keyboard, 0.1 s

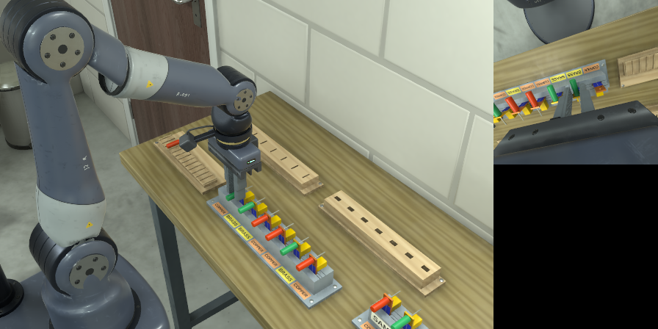R -54 744 853, -2 100 0, -57 -1 82, 17. Base. Camera 827, -3 62 78, 100 4 0

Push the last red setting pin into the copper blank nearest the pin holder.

> r2 w1 z8
